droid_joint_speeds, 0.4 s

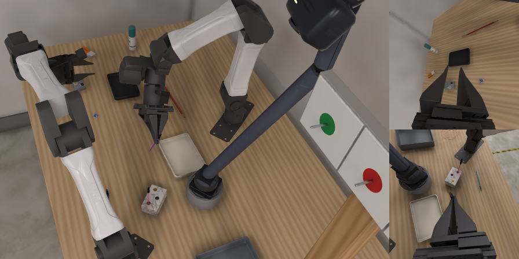R joints 44 -4 124 46 47 89, 157 3 133, -35 61 -71, 68 69 25, 2. L joints 27 49 46 63 36 67, 438 -75 176, -17 -82 -55, -54 54 -64, 26. Camera -208 590 999, 26 -59 -76, -86 -50 9

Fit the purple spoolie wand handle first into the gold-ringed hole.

[0.31, 0.73, -0.62, 0.44, -0.26, -0.14, 1.00, 0.00, 0.00, 0.00, 0.00, 0.00, 0.00, 0.66]
